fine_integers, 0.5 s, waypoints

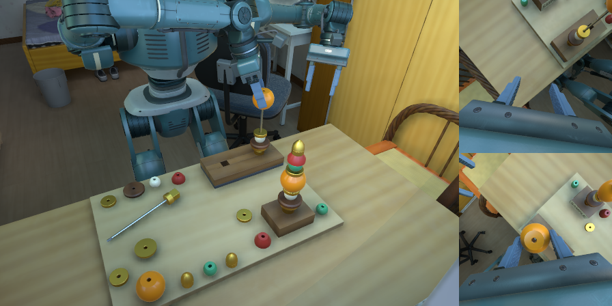R 334 140 1008, 18 29 -94, 86 -51 1, 55. L 306 357 969, 27 -32 -91, -77 -64 0, 59. Base. Camera 958 -255 1404, -71 34 -62, 44 90 0
33367,14012,100787,-25520,-14598,-4572,5473,30616,35704,96907,26302,-12294,5806,5947,0,0,0

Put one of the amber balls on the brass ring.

33388,13993,93347,-25512,-14585,-4578,4434,30619,35706,96904,26301,-12293,5806,5947,0,1,0
